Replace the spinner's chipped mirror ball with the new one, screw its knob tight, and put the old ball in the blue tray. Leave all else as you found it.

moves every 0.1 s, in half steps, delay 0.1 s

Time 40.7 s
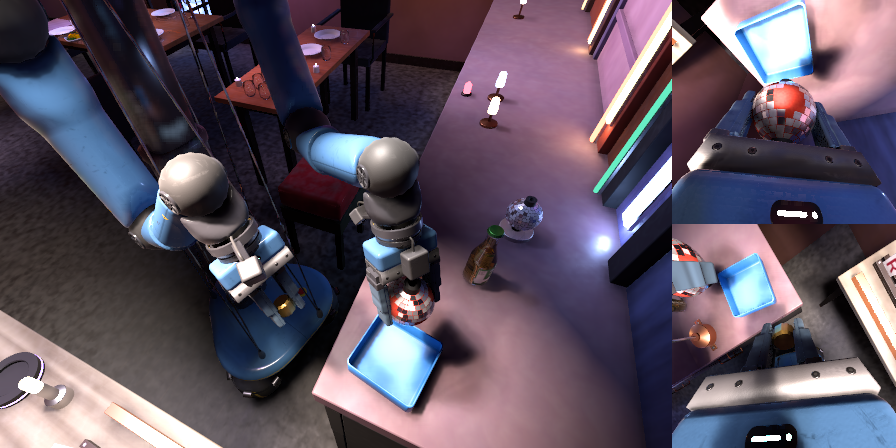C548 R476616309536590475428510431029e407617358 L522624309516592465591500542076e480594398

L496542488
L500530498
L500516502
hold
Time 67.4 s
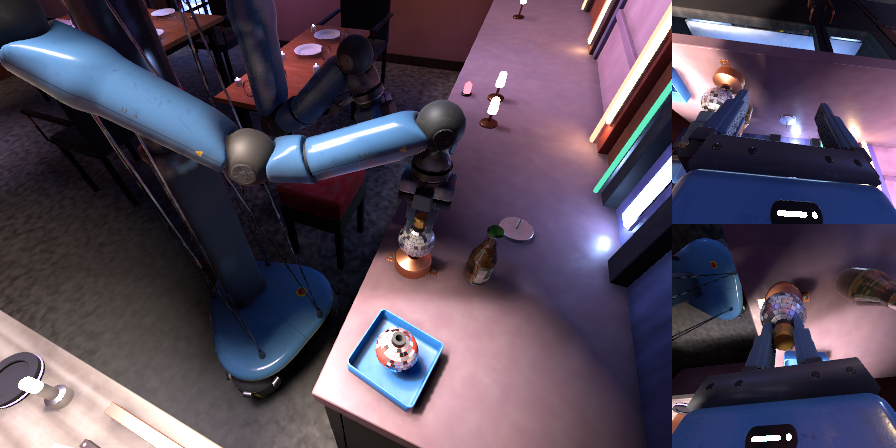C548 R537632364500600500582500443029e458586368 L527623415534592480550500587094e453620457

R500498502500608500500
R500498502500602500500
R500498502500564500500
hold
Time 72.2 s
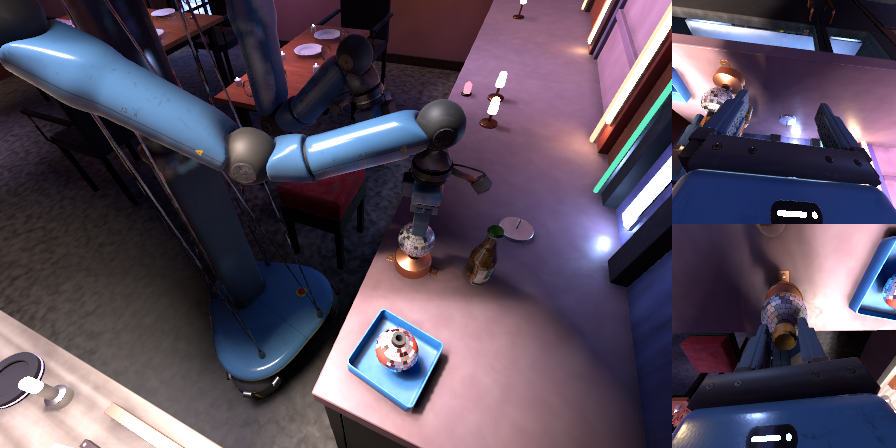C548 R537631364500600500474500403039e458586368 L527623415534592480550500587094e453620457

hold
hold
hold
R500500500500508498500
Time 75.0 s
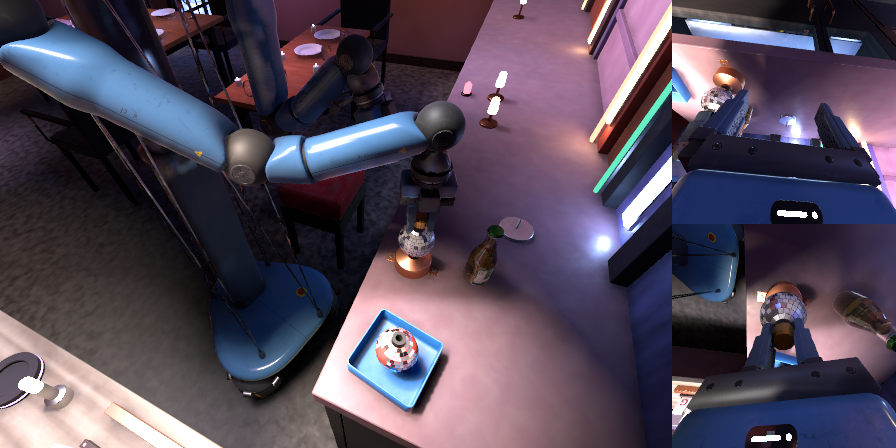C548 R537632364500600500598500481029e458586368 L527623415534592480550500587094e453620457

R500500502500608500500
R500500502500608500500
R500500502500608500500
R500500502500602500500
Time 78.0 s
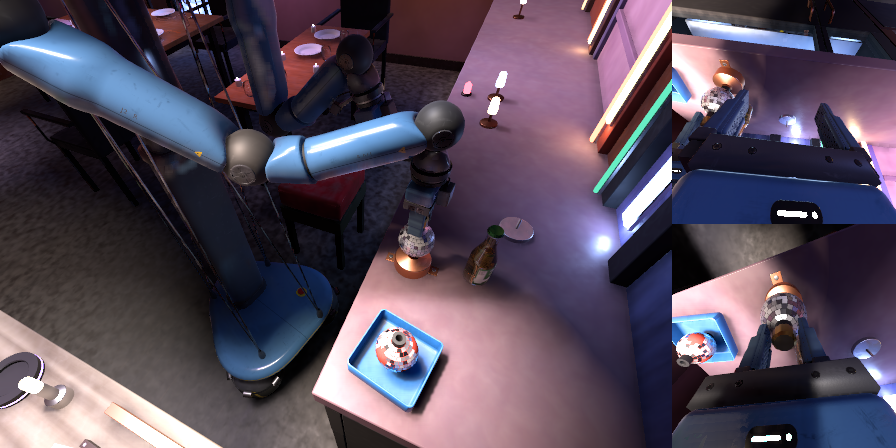C548 R537632364500600501551499586039e458587368 L527623415534592480550500587094e453620457

R500498500498500500461
hold
hold
R500500500
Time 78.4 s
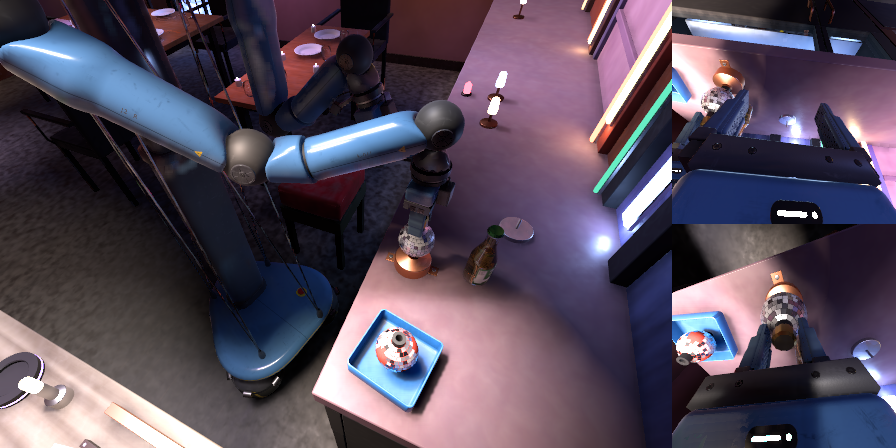C548 R537632364500600500551500586039e458587368 L527623415534592480550500587094e453620457

hold
hold
R500500500500522500500
R500500500502562500500
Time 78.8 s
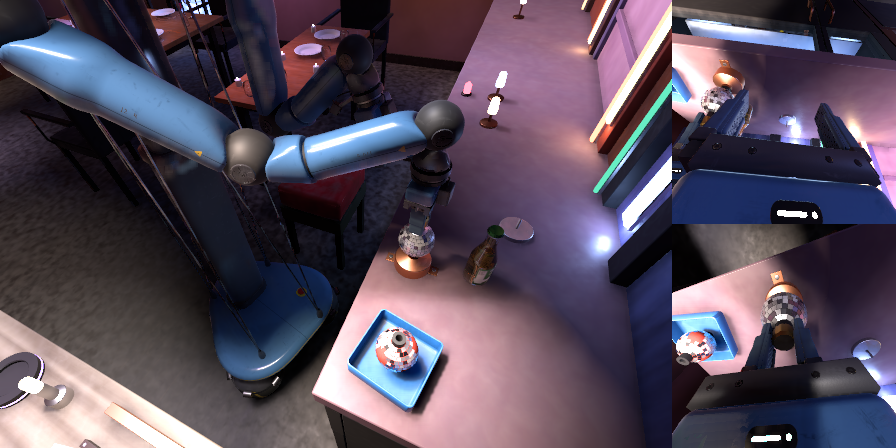C548 R537632364500600500553500585029e458586368 L527623415534592480550500587094e453620457

R500500500502588500500
R500500500500596500500
R500500500500596500500
R500500500500596500500
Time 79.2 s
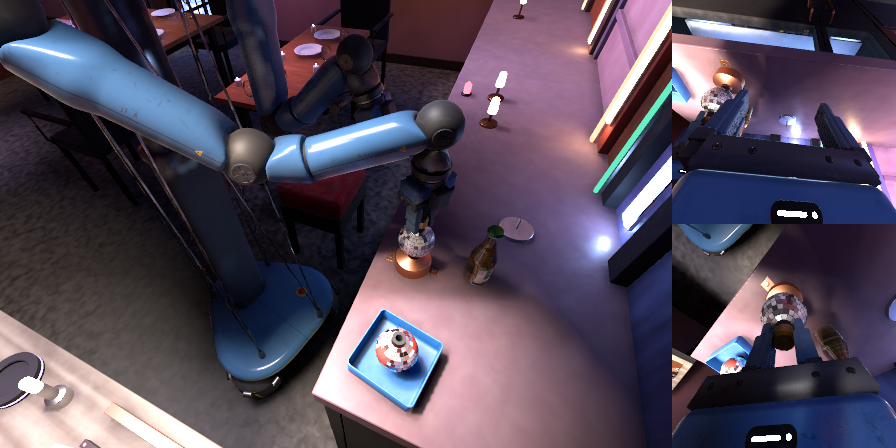C548 R537632364500600500590500543029e458586368 L527623415534592480550500587094e453620457

R500500500500596500500
R500500500500596500500
R498500500500596500500
R498500500500598500500
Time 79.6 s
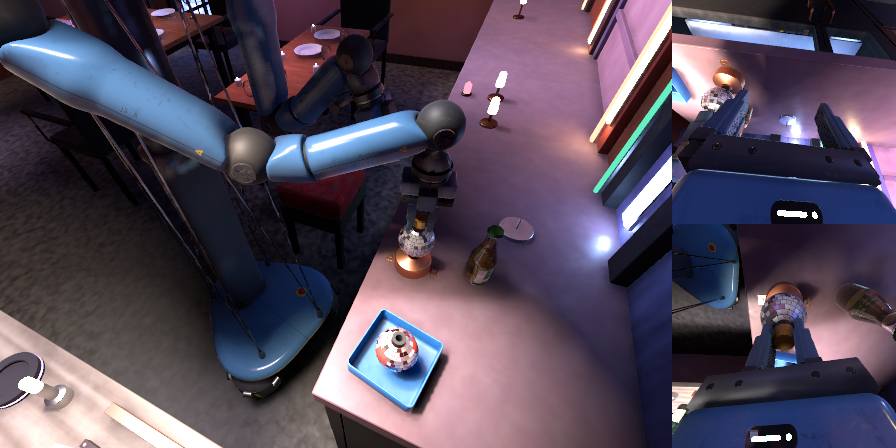C548 R537632364500600500593500463029e458586368 L527623415534592480550500587094e453620457

R498500500500600500500
R498500500500602500500
R498500500500580500500
R498500500500538500500
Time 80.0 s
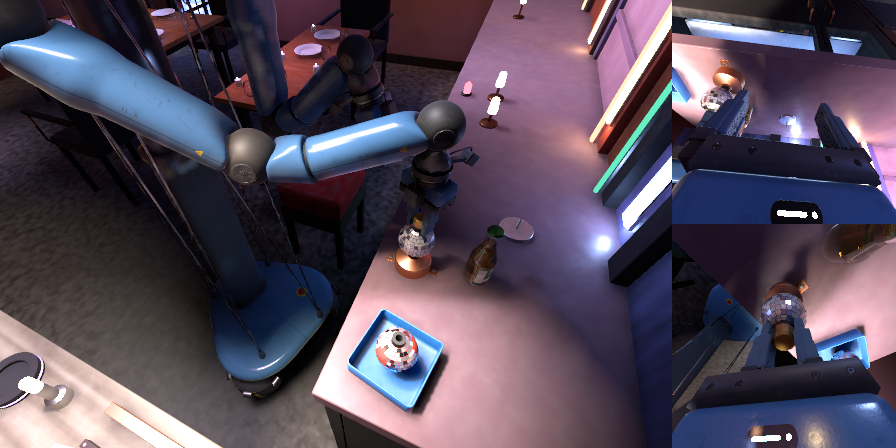C548 R537632364500600500552500415029e458586368 L527623415534592480550500587094e453620457

R498500502500512500500
hold
hold
R500500502500504500529
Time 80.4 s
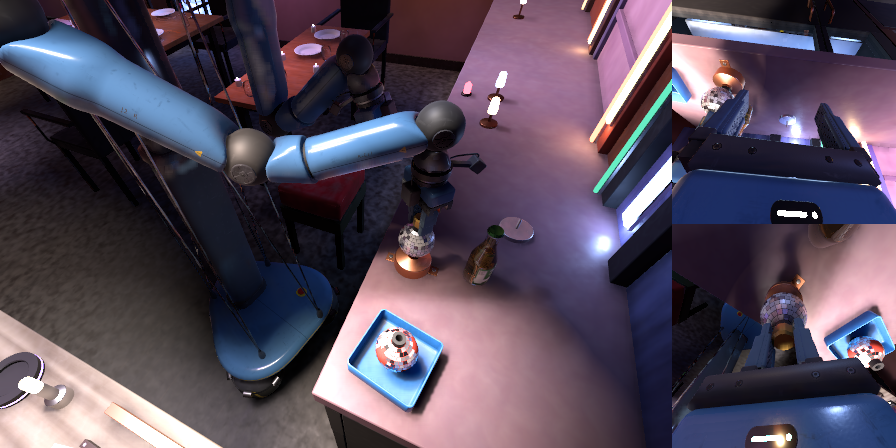C548 R537632364500600500538500408029e458586368 L527623415534592480550500587094e453620457

hold
hold
hold
hold
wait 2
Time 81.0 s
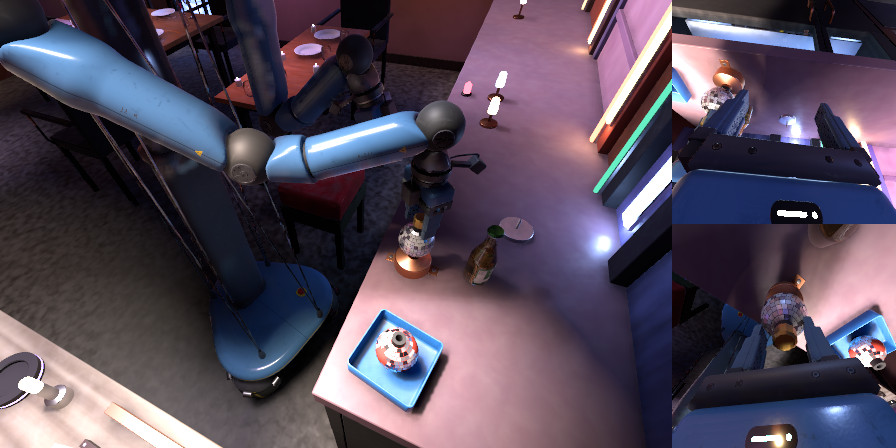C548 R537632364500600500537500407058e458586368 L527623415534592480550500587094e453620457

hold
R498490498500500500536
R498472500
R500454498
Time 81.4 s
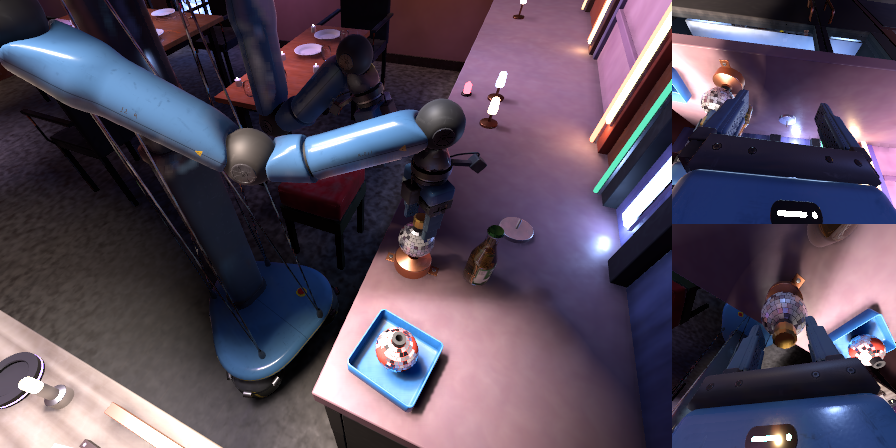C548 R537629364500600500537500407058e458586368 L527623415534592480550500587094e453620457

R498440496500500498500
R495444482500504492500
R489460464499508486500
R484476445497510478500
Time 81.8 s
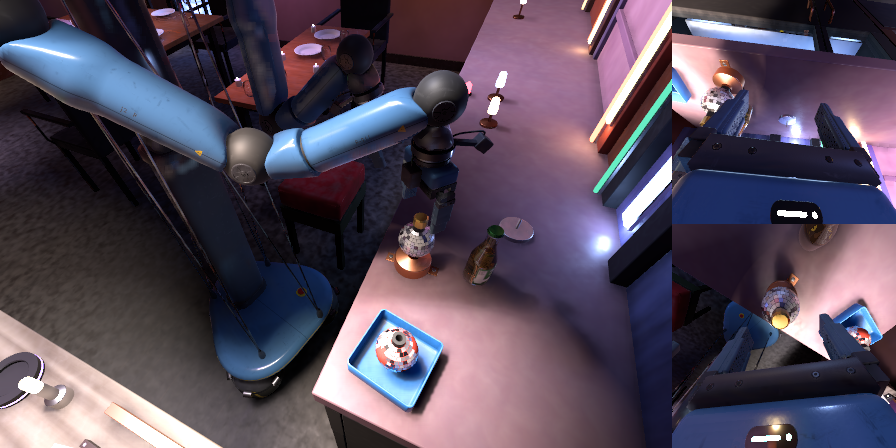C548 R536619361505600500535498406094e459586367 L527623415534592480550500587094e453620457

R479484431497512472500
R479488429497514472500
R481490437495514474500
R486492451495510480500
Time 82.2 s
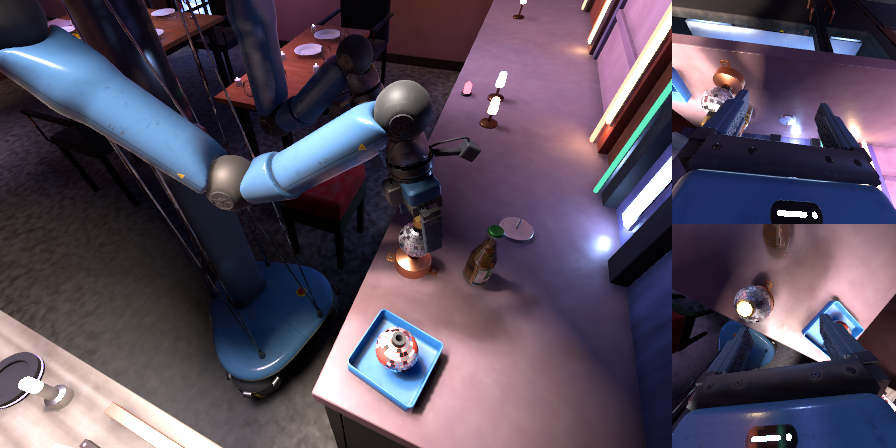C548 R531615345527596495523489403094e447597361 L527623415534592480550500587094e453620457

R491494468497506486500
R495496482498504492500
R498498492
hold
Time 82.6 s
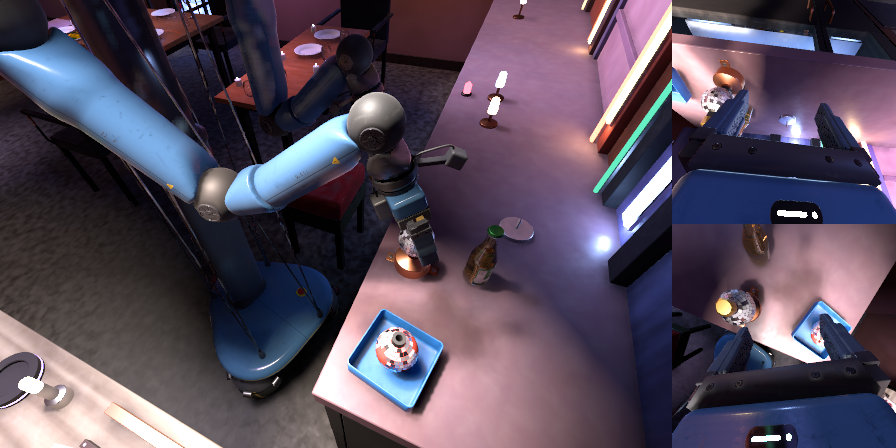C548 R530614340534594493519486403094e443600359 L527623415534592480550500587094e453620457

hold
hold
hold
hold
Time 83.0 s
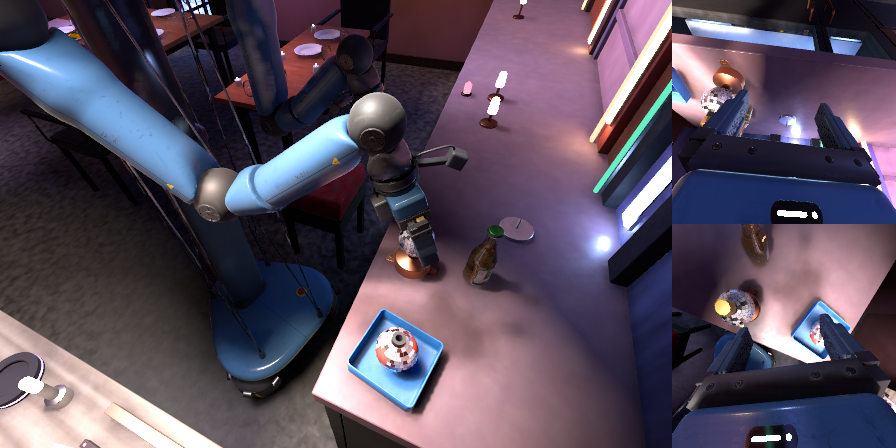C548 R530614340533594493519486403094e443600359 L527623415534592480550500587094e453620457

hold
hold
hold
hold
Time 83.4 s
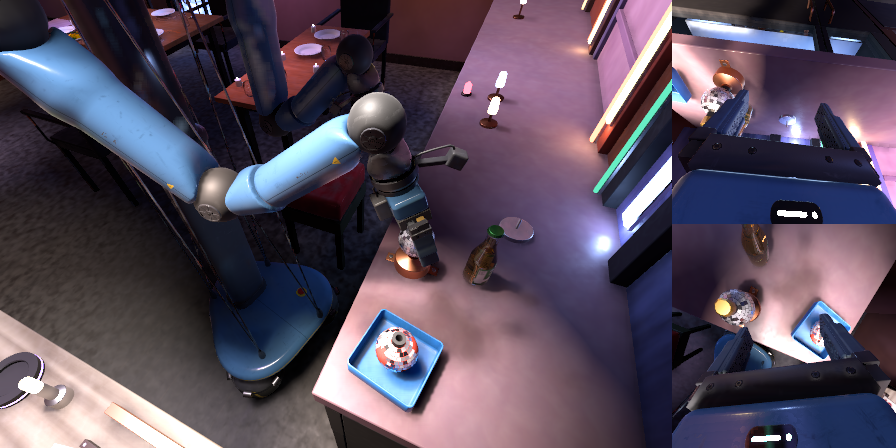C548 R530614340533594493519486403094e443600359 L527623415534592480550500587094e453620457

done
